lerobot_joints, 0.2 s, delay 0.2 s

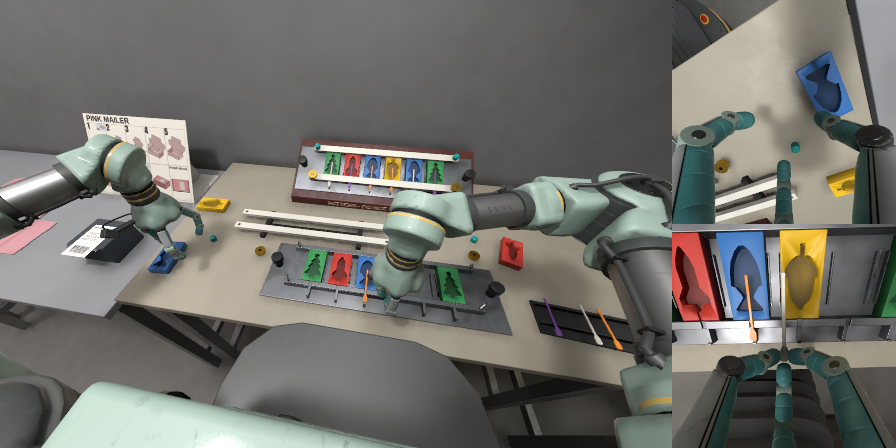R joints 90 24 -93 131 -126 107 14, 338 -62 81, 0 0 -100, -52 -86 0, 8, tips 0 -13 146, 11 7 146, -8 5 144. L joints 78 79 -78 106 -127 111 85, 401 474 84, 0 -1 -100, -7 100 -1, 76, tips 0 46 147, 39 -23 146, -40 -23 147. Torso joints 359. Base. Camera 104 15 544, 68 11 -73, 16 -99 0
{"right_j1.pos": 89.7, "right_j2.pos": 23.9, "right_j3.pos": -92.8, "right_j4.pos": 130.9, "right_j5.pos": -126.4, "right_j6.pos": 107.0, "right_j7.pos": 14.2, "right_grip.pos": 5, "right_thumb_x.pos": 0.0, "right_thumb_y.pos": -12.6, "right_thumb_z.pos": 146.5, "right_index_x.pos": 11.3, "right_index_y.pos": 6.9, "right_index_z.pos": 146.4, "right_middle_x.pos": -8.4, "right_middle_y.pos": 4.8, "right_middle_z.pos": 144.4, "left_j1.pos": 78.3, "left_j2.pos": 79.4, "left_j3.pos": -78.1, "left_j4.pos": 106.0, "left_j5.pos": -127.4, "left_j6.pos": 110.6, "left_j7.pos": 84.6, "left_grip.pos": 53, "left_thumb_x.pos": 0.0, "left_thumb_y.pos": 46.4, "left_thumb_z.pos": 146.8, "left_index_x.pos": 39.1, "left_index_y.pos": -23.0, "left_index_z.pos": 146.1, "left_middle_x.pos": -39.7, "left_middle_y.pos": -23.2, "left_middle_z.pos": 147.1, "t1.pos": 359.0, "forward.pos": 0.0, "left.pos": 0.0, "turn_left.pos": 0.0}

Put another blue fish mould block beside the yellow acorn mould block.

{"right_j1.pos": 89.2, "right_j2.pos": 1.4, "right_j3.pos": -92.1, "right_j4.pos": 111.8, "right_j5.pos": -125.8, "right_j6.pos": 106.8, "right_j7.pos": 17.0, "right_grip.pos": 0, "right_thumb_x.pos": 0.0, "right_thumb_y.pos": -10.1, "right_thumb_z.pos": 145.0, "right_index_x.pos": 8.6, "right_index_y.pos": 2.5, "right_index_z.pos": 144.3, "right_middle_x.pos": -9.4, "right_middle_y.pos": 5.8, "right_middle_z.pos": 144.4, "left_j1.pos": 74.8, "left_j2.pos": 82.5, "left_j3.pos": -78.7, "left_j4.pos": 96.0, "left_j5.pos": -125.3, "left_j6.pos": 104.1, "left_j7.pos": 75.3, "left_grip.pos": 53, "left_thumb_x.pos": 0.0, "left_thumb_y.pos": 46.2, "left_thumb_z.pos": 146.8, "left_index_x.pos": 38.9, "left_index_y.pos": -23.4, "left_index_z.pos": 146.1, "left_middle_x.pos": -39.7, "left_middle_y.pos": -23.1, "left_middle_z.pos": 147.1, "t1.pos": 358.9, "forward.pos": 0.0, "left.pos": 0.0, "turn_left.pos": 0.0}
